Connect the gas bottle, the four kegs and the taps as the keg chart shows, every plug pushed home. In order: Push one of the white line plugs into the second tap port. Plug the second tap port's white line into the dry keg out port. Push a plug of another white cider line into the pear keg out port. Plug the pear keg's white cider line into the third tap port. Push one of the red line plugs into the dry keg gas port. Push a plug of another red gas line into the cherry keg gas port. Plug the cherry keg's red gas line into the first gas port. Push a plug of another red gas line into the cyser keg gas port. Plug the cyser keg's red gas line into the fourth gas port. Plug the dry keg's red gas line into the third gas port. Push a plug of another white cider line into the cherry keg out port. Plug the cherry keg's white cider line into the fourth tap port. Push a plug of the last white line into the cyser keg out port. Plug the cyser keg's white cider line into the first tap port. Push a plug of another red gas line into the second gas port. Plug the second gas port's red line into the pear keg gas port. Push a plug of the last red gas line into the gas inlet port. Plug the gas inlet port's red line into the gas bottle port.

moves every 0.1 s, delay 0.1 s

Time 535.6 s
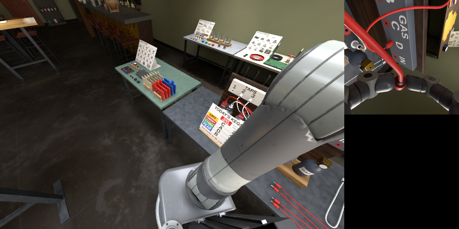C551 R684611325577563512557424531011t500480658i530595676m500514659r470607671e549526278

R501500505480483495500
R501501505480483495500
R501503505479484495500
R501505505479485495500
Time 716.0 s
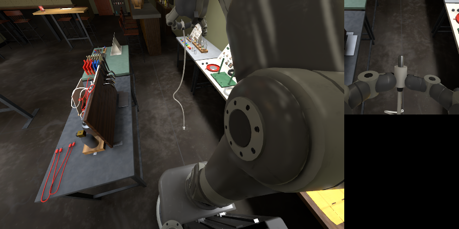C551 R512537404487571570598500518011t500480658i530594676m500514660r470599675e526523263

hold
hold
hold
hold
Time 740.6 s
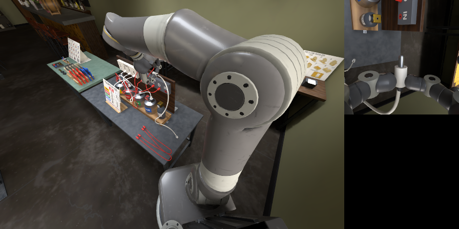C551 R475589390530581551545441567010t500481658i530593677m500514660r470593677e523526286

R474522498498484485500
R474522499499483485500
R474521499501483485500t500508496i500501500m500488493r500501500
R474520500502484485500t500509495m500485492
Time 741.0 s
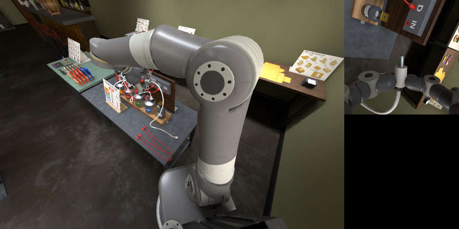C551 R464597389535575556516436575010t500481658i530593676m500514660r470594676e519528294

R475519502502484485500t500511494m500483490
R475519504503484485500t500507496i500499501m500488493r500499501
R476519504504484485500t500508496i500499500e486510516
R477518505504484486500t500509495m500485491
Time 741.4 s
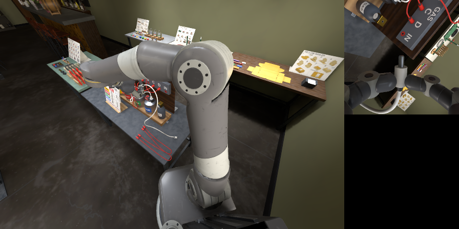C551 R453606390536565567482434573010t500481658i530595677m500514660r470595676e512532302

R477518506505484485500t500511494m500483490
R478518508505484485500t500512493i500501500m500481488r500501499
R478518510505484485500t500513493m500479487
R479517512506484485500t500514492i500501500m500477485
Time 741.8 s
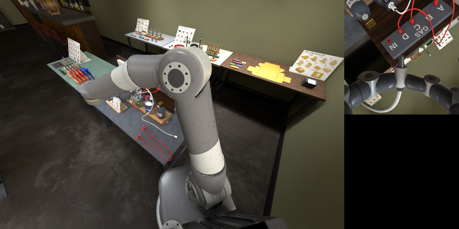C551 R443614394532552579451438561010t500481658i530594676m500514660r470594677e505537308

R479518514506485484500
R480519516505485484500
R481520519505485484500
R483520523505485484500
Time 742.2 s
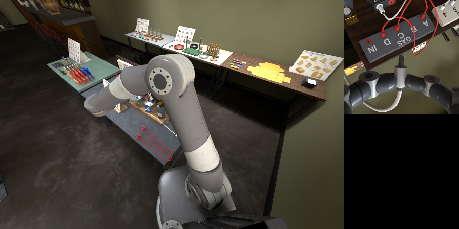C551 R433621400524539589425450542010t500481658i530595677m500514660r470595676e497542313

R483520526505485484500
R484522530504486484500e489519519
R486523534504486485500
R490523537503487486500
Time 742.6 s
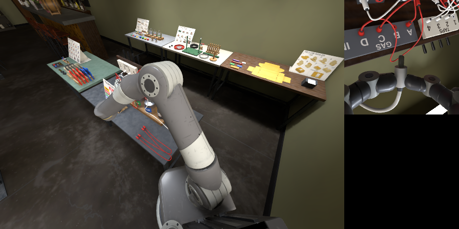C551 R425631412512528595407469521010t500481658i530595677m500514660r470595676e490550320

R492522537503488487500
R493521538502490489500
R494521539501492491500
R496521540501495494500
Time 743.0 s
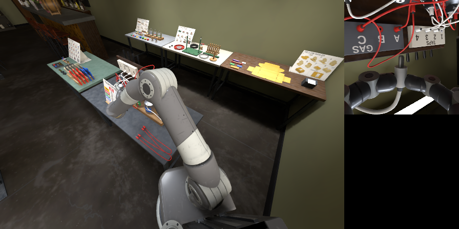C551 R420641428501523597401488504010t500481658i530595677m500514660r470595676e487560328

R498521540500498497500e498529522
R499520540500499498500e499531522
R500520541500499498500
R500521540500499498500
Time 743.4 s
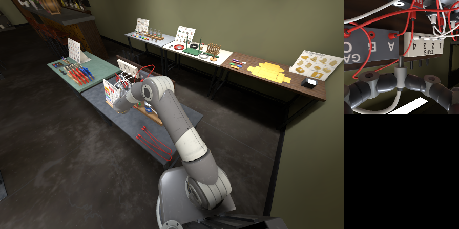C551 R418650445499523597400496500010t500481658i530595677m500514660r470595676e485573337

R501521539500499499500
R502521540500499500500
R504521540
R504521537
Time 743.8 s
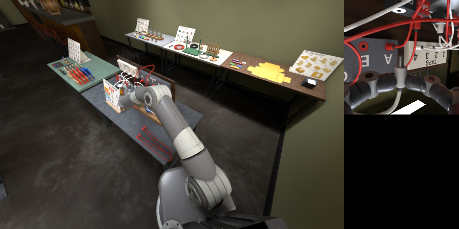C551 R418661464498523597400499499009t500481658i530595677m500514660r470595676e482593346

R504520532
R503516524
R503512516
R502506508
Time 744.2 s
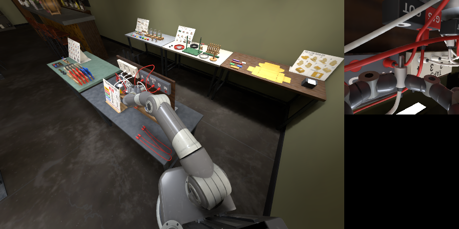C551 R419669476498523597400499499009t500481658i530595677m500514660r470595676e481605348

Rt500513493i500499500m500479486r500499501
Rt500509495i500497501m500484490r500497501
Rt500506497m500489493
Ri500499500r500499501
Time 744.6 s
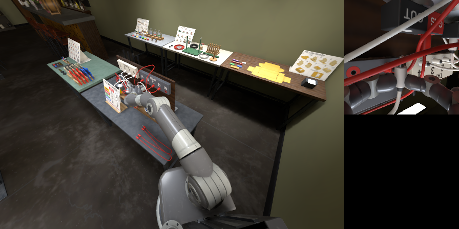C551 R419671478498523597400498498010t500481658i530593677m500514660r470594677e481608349

Ri500501500r500501500
Ri500502499
hold
hold
hold
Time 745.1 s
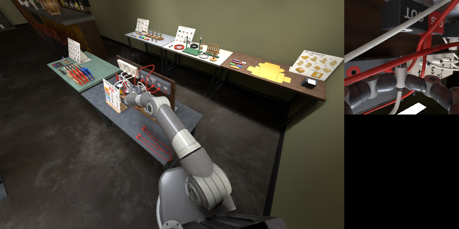C551 R419671478498523597400498498010t500481658i530594677m500514660r470593677e482608349

hold
hold
hold
hold
Rr500501499
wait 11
